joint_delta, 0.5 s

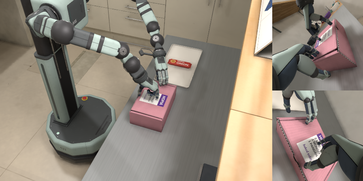R joints 115 34 42 80 34 -13 -57, 606 -238 920, -14 -5 -99, 92 35 -15, 47, tips 13 0 105, 12 82 105, 5 36 62, -9 34 55. L joints 96 5 52 65 1 -7 -71, 618 -104 901, 17 -29 -94, -49 81 -33, 62, tips 13 -2 105, 18 -77 105, 4 -77 105, -11 -77 102. Torso joints 730. Base. Camera 893 -1062 1779, -28 67 -69, 93 38 -1

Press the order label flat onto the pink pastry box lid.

R511504498511507497502501t499496500i502498501m500500500r500500500 L505497499501511494506507t500505500i500495500m499496501r500494500 B500500500
